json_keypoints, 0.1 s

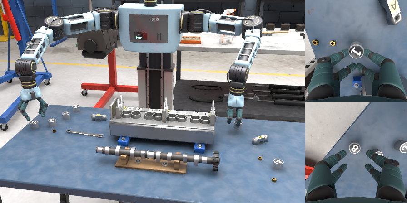R 555 -433 872, 0 0 -100, -71 71 0, 44, tips 19 -30 132, 19 31 131, -19 31 131, -19 -31 131. L 439 432 852, 0 -1 -100, 100 0 0, 29, tips 19 23 131, 19 -22 131, -19 -6 126, -19 7 126. Base. Camera 1732 321 1516, -90 -17 -41, -18 98 -1
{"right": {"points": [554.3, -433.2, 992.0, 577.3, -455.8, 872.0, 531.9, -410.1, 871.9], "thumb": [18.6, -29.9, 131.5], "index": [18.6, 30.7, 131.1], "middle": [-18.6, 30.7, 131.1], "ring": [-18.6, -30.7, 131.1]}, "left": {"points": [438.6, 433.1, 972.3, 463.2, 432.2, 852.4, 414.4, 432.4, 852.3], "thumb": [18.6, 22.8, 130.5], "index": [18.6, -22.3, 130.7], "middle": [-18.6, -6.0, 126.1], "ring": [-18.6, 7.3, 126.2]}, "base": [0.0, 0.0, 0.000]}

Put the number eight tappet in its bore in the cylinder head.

{"right": {"points": [553.9, -433.3, 992.0, 577.1, -455.9, 872.1, 531.8, -410.5, 871.9], "thumb": [18.6, -30.1, 131.5], "index": [18.6, 30.6, 131.5], "middle": [-18.6, 30.6, 131.5], "ring": [-18.6, -30.5, 131.5]}, "left": {"points": [439.1, 432.2, 1020.6, 456.2, 431.3, 900.6, 421.9, 431.5, 900.6], "thumb": [18.6, 10.1, 126.7], "index": [18.6, -2.4, 123.7], "middle": [-18.6, -2.7, 124.5], "ring": [-18.6, 4.2, 125.0]}}
